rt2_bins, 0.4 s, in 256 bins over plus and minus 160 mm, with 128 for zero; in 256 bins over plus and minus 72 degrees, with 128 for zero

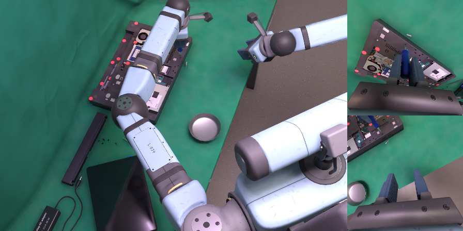R 597 -127 919, 61 29 -74, 43 -90 0, 36. L 755 46 878, 1 0 -100, -94 34 -1, 19. Camera -217 434 2236, 46 -16 -87, -41 -91 -4

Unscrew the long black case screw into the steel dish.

0 128 128 128 128 128 128 158 128 128 128 128 128 214 254
